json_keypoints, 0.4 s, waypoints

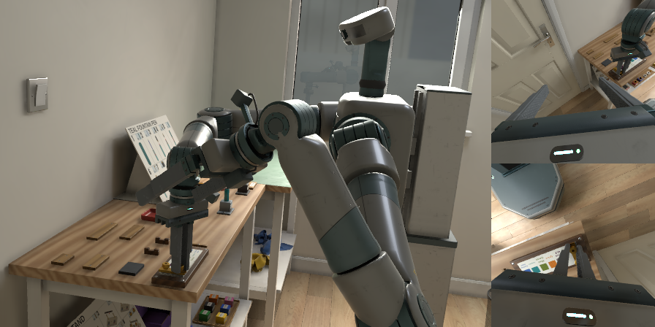R 464 228 821, 0 0 -100, 49 87 0, 17. L 391 522 1088, 76 -26 -59, -43 -89 -15, 128. Base. Camera 113 1365 1349, 18 -96 -22, -98 -19 7
{"right": {"points": [463.7, 228.0, 941.1, 454.7, 211.9, 821.1, 472.8, 243.8, 821.1]}, "left": {"points": [300.1, 553.3, 1158.9, 359.8, 456.0, 1076.2, 422.9, 587.9, 1098.9]}, "base": [0.0, 0.0, 0.000]}

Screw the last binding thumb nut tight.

{"right": {"points": [464.5, 226.8, 941.0, 454.3, 225.9, 821.1, 474.2, 227.3, 821.0]}, "left": {"points": [300.1, 553.2, 1158.7, 359.9, 455.9, 1075.9, 423.0, 587.8, 1098.8]}, "base": [-0.1, 0.1, 0.000]}
